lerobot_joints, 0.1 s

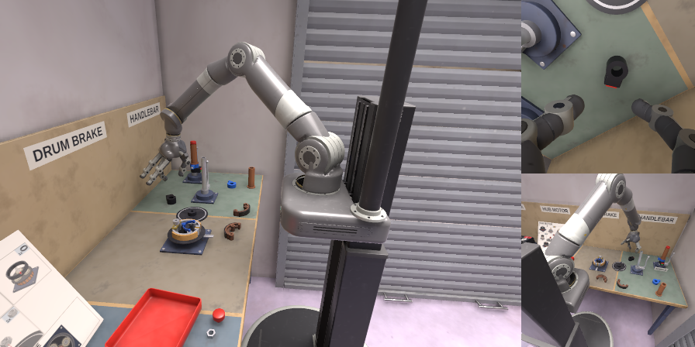R joints 34 44 12 86 -30 48 -77, 658 -314 144, 14 -13 -98, 65 76 -1, 55, tips 0 -40 176, 30 125 156, 0 38 178, -30 125 157. Torso joints 799. Base. Camera 178 810 636, 7 -92 -38, -100 -9 4
{"j1.pos": 34.5, "j2.pos": 44.4, "j3.pos": 11.8, "j4.pos": 85.9, "j5.pos": -29.7, "j6.pos": 47.7, "j7.pos": -76.7, "grip.pos": 36, "thumb_x.pos": 0.0, "thumb_y.pos": -40.0, "thumb_z.pos": 175.7, "index_x.pos": 30.3, "index_y.pos": 124.8, "index_z.pos": 156.5, "middle_x.pos": 0.0, "middle_y.pos": 38.3, "middle_z.pos": 178.2, "ring_x.pos": -30.3, "ring_y.pos": 124.8, "ring_z.pos": 156.5, "t1.pos": 798.7, "forward.pos": 0.0, "left.pos": 0.0, "turn_left.pos": 0.0}

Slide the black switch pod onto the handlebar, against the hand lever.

{"j1.pos": 34.3, "j2.pos": 47.7, "j3.pos": 12.6, "j4.pos": 83.1, "j5.pos": -30.1, "j6.pos": 47.9, "j7.pos": -79.3, "grip.pos": 36, "thumb_x.pos": 0.0, "thumb_y.pos": -40.6, "thumb_z.pos": 175.6, "index_x.pos": 30.3, "index_y.pos": 124.1, "index_z.pos": 156.9, "middle_x.pos": 0.0, "middle_y.pos": 38.4, "middle_z.pos": 178.2, "ring_x.pos": -30.3, "ring_y.pos": 124.1, "ring_z.pos": 156.9, "t1.pos": 798.7, "forward.pos": 0.0, "left.pos": 0.0, "turn_left.pos": 0.0}
